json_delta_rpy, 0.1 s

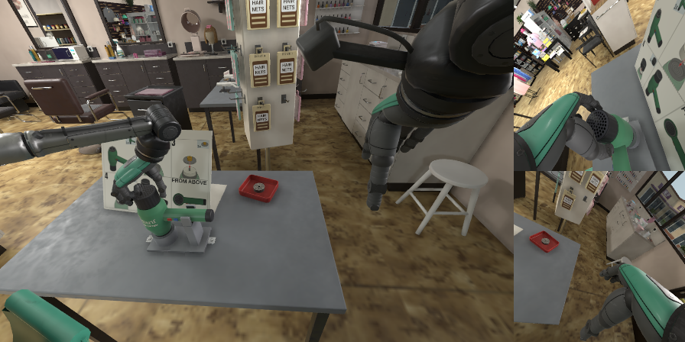R 425 -24 355, 0 0 -100, 100 0 0, 96, tips 15 -12 123, 21 106 124, 4 106 125, -13 107 122, -28 104 102. L 397 467 187, 0 -1 -100, 56 -83 0, 65, tips 15 -7 124, 24 -87 125, 6 -87 126, -10 -40 66, -22 -40 59. Base. Camera 144 34 542, 74 33 -59, 37 -93 -5

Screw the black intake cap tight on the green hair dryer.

{"left": {"rotation": {"roll": -0.1, "pitch": 0.2, "yaw": -0.4}, "grip": 0.64, "thumb": {"thumb_x": 0.1, "thumb_y": -2.4, "thumb_z": 0.0}, "index": {"index_x": 0.0, "index_y": 3.3, "index_z": 0.0}, "middle": {"middle_x": 0.0, "middle_y": 2.4, "middle_z": 0.0}}}
